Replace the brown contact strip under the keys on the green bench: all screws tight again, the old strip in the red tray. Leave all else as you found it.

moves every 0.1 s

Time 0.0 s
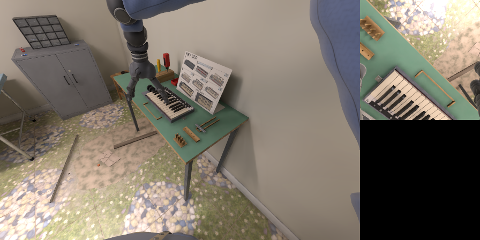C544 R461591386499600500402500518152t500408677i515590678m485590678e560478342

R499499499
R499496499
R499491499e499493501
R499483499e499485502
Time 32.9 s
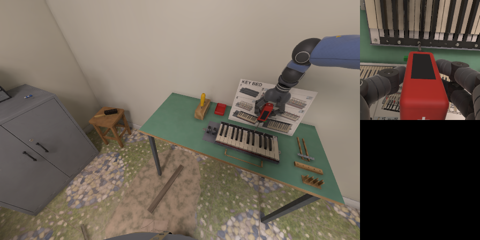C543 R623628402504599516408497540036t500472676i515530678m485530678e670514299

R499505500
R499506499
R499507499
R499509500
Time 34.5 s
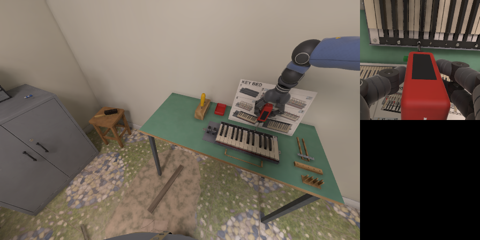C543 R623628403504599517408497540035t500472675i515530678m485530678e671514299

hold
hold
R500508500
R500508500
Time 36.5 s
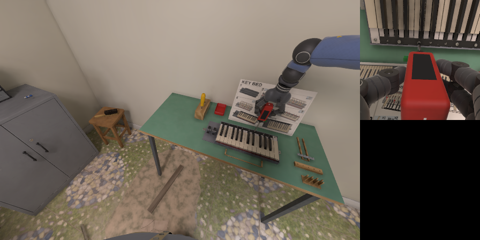C543 R623627403504599517408497540035t500472675i515530678m485530678e671514299

R499496500
R495489503e500494497
R487483506e496490501
R472486511e490494512
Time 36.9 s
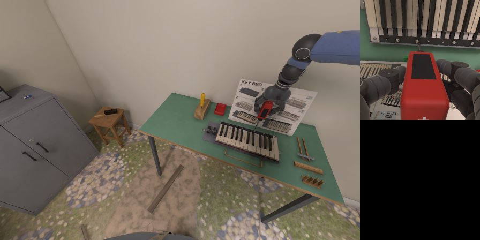C543 R620623403503599516408497540035t500472676i515530678m485530678e668511299

R460495517e483497523
R455499521e480499527
R458500520e480499525
R469504513e487502517
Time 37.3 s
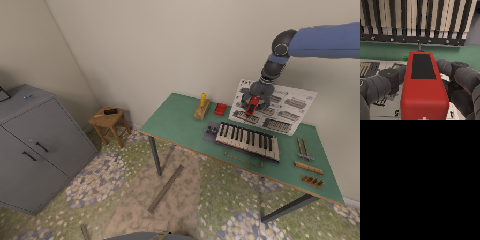C543 R603622411504599516408497540035t500472676i515530678m485530678e658509313

R481508507e496506508
R492506502
hold
R499498500
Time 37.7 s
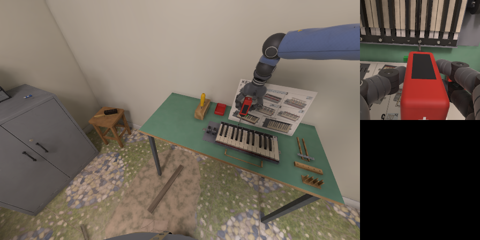C543 R598625413504599516408497540035t500472676i515530678m485530678e655510316

hold
R498499500
R498503499
R499507499
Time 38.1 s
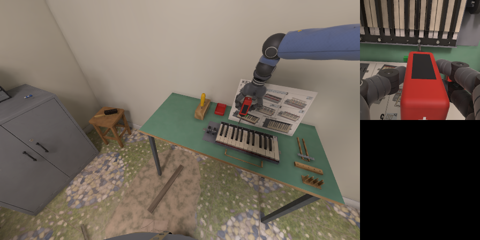C543 R598626413504599516408497540035t500472676i515530678m485530678e655511317

R499507500
R499505500
R498505499
R498505499
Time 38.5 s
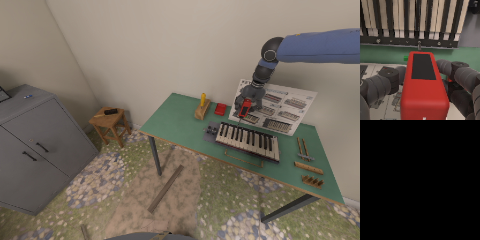C543 R598629413503599516408497540035t500472676i515530678m485530678e655512317

R499506499
R500507500
R500507500
R500507500500500500500
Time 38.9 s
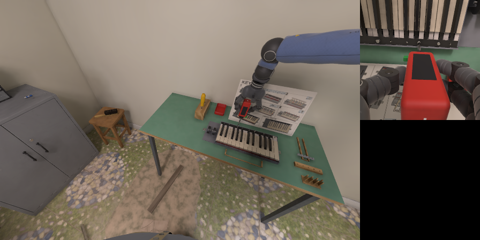C543 R598629414504599516408497540035t500472676i515530678m485530678e656513318

hold
hold
R500507500
hold
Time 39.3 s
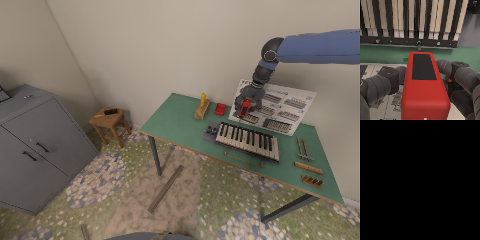C543 R598628414504599517408496540035t500472675i515530678m485530678e656513317

R500507500
hold
hold
hold
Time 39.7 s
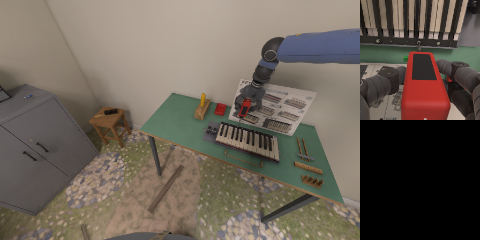C543 R598628414504599517408496540035t500472675i515530678m485530678e656513317

R500508500
R500508500
R500508500
hold
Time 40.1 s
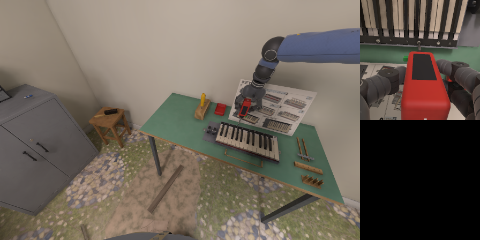C543 R598628414504598517408496540035t500472675i515530678m485530678e656512317

R500508500
hold
hold
hold
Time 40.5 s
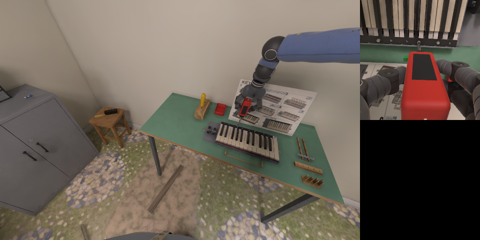C543 R598627414504598517408496540035t500473675i515530678m485530678e656512317

R500509500
hold
R500508500
hold
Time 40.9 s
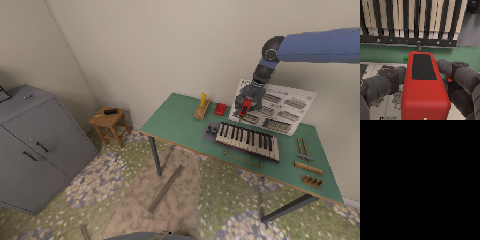C543 R598627414504598517408496540035t500472675i515530678m485530678e656512317

hold
hold
R500507500
hold
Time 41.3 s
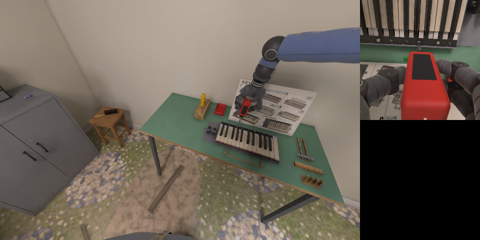C543 R598627414503599517408496540035t500472675i515530678m485530678e656512317

hold
hold
hold
hold
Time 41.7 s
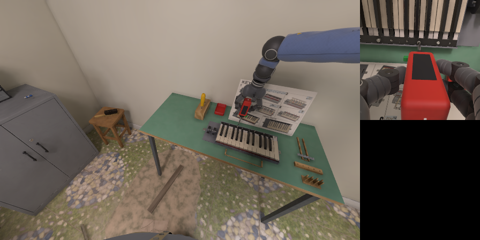C543 R598627414503599517408496540035t500472675i515530678m485530678e656512317

hold
hold
R500502500
R499497500
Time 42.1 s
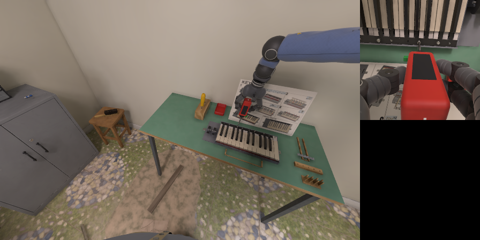C543 R598627413503599517408496540035t500472676i515530678m485530678e656512317

R497489502e503495494
R492482504e499490496
R478486508500500500500e491493507
R467494513e484498516
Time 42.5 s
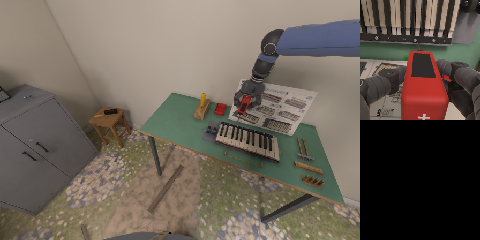C543 R593622415503599517408496540036t500472676i515530678m485530678e652509319

R473504512e487503514
R484509507
R494506503
R498501500
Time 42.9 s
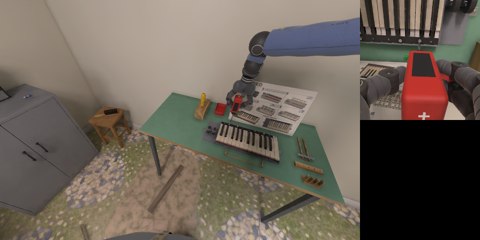C543 R586625419503599516408497540036t500472676i515530678m485530678e646509324

hold
hold
hold
hold
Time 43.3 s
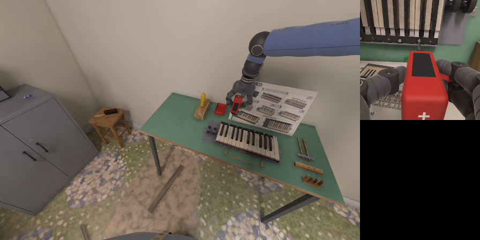C543 R585625419503599516408496540036t500472676i515530678m485530678e646509324

R499502499
R498505499
R498505499
R498504500
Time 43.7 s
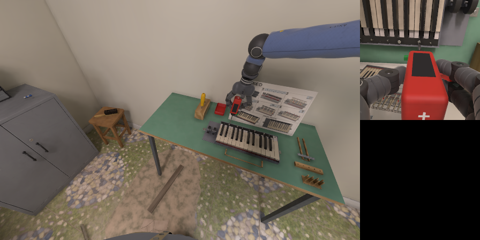C543 R585627418503599516408496540036t500472676i515530678m485530678e646511325

R499504500
R499505499
R499507499
R499508500499500500500
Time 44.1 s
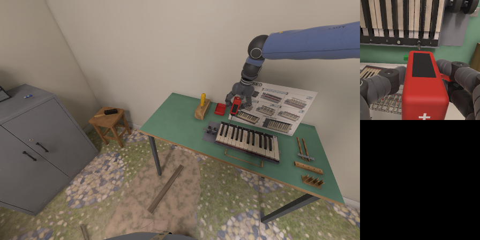C543 R585627419503599517408496540035t500472676i515530678m485530678e647511325

hold
hold
hold
hold
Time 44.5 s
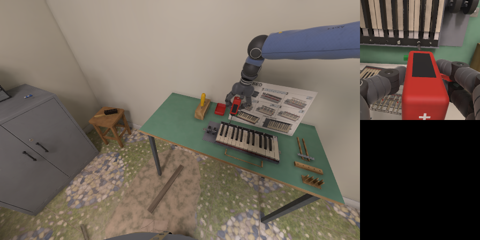C543 R585627419503599516409496540035t500472675i515530678m485530678e647512326

R500507500
hold
R500507500
hold
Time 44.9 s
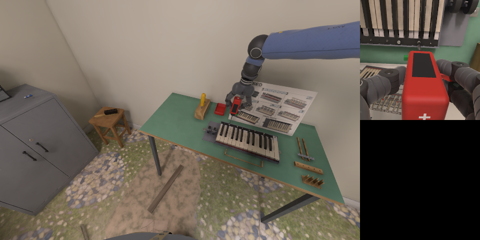C543 R585627419503599516409496540035t500472675i515530678m485530678e647511326

R499507500
R499507500
hold
R500507500
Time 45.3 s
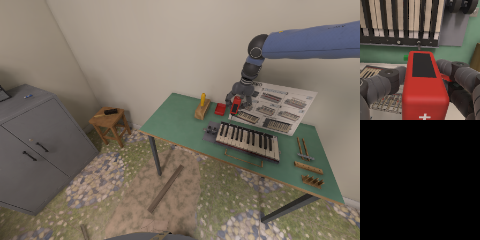C543 R585627419503599516409496540035t500473675i515530678m485530678e647511326

hold
hold
hold
R500508500
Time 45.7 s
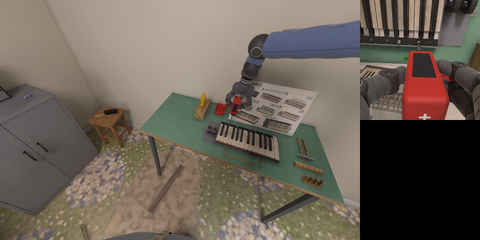C543 R585626419503599516409496540035t500473675i515530678m485530678e647511326

R500508500
R499508500
R499508500
R500508500
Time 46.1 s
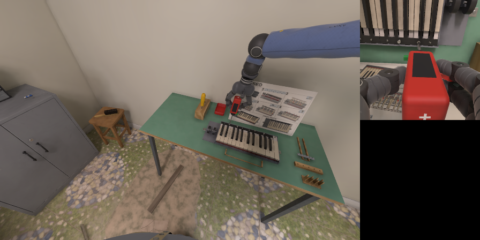C543 R585626419503599516409496540035t500473675i515530678m485530678e647511326

hold
hold
R500508500
hold
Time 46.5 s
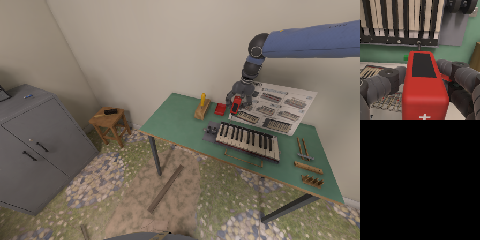C543 R585626419503599516409496540035t500473675i515530678m485530678e647511325

hold
R499507500
hold
hold
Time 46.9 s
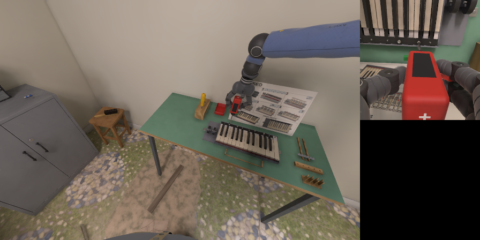C543 R585626419503599516408496540035t500473675i515530678m485530678e647511325

hold
hold
hold
hold
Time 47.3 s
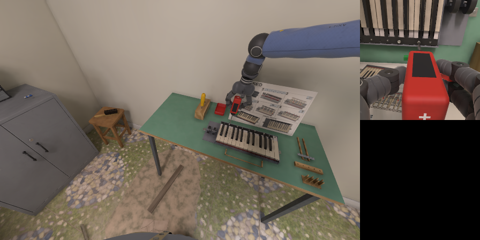C543 R585626419503599516408496540035t500473675i515530678m485530678e647511325

hold
hold
hold
hold
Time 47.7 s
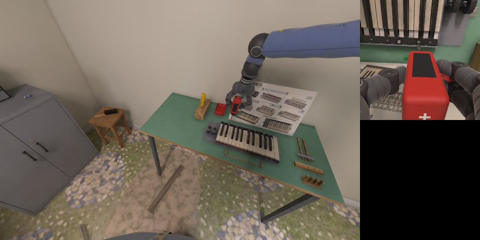C543 R585626419503599516408496540035t500473675i515530678m485530678e647511325

R500501500
R499494500
R497482503e502490494
R493470509e497484496
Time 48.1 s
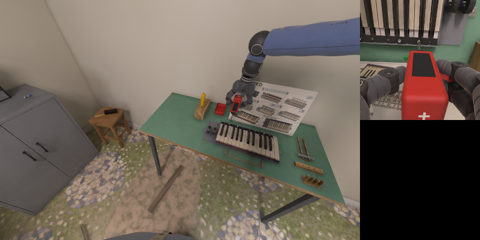C543 R585623419503599516408496540035t500472676i515530678m485530678e645509324

R483469521e485486507
R475473534e473490518
R471479542e466493524
R470485544e463497525
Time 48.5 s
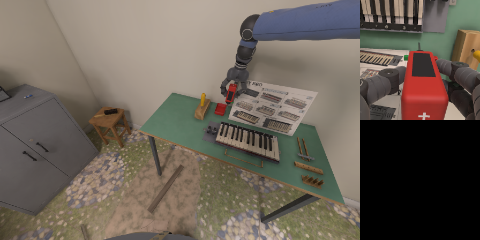C543 R576611432503599515408496540035t500472676i515530678m485530678e632504333

R469489544e462501525
R469491544e459503525
R468492544e457504524
R467495544e454508524
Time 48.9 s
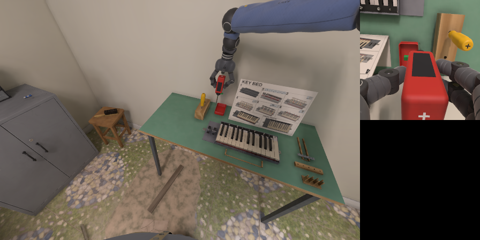C543 R562608452503599515408496540035t500472676i515530678m485530678e610504346

R468497544e452511523
R470502542e452514521
R477509532502499499500e464515516
R485513520
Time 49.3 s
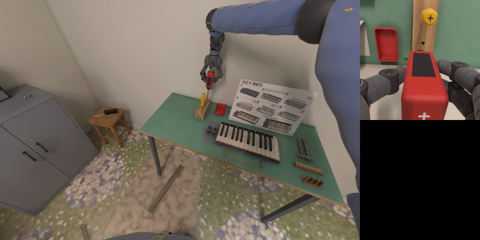C543 R549609469503599515408497539035t500472676i515530678m485530678e586511356

R494510508
R499502502501500500500
R500499499
hold
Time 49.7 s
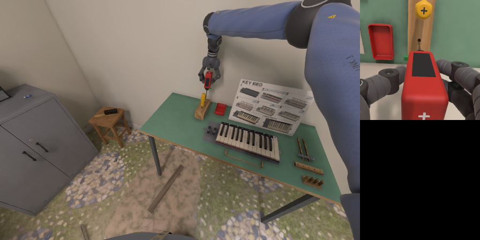C543 R548612471503599516408496539035t500472676i515530678m485530678e583513357

hold
hold
R499506500
R499513500
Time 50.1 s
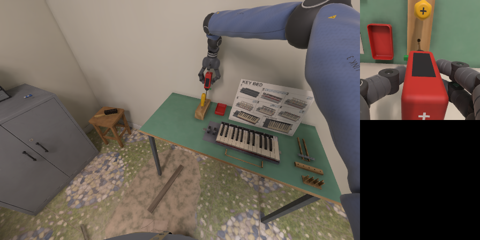C543 R548613472503599516408496539035t500472676i515530678m485530678e584514357

R498514499
R499513499
R499517499
R498522499
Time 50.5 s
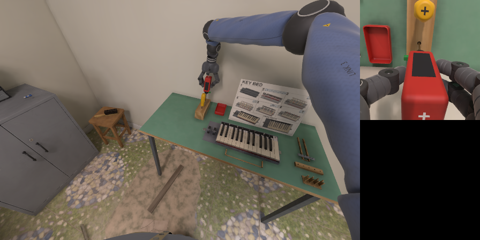C543 R548621472503599516408496539035t500472676i515530678m485530678e585518358

R498526499
R499526499
R499519499e508508500
R499511499
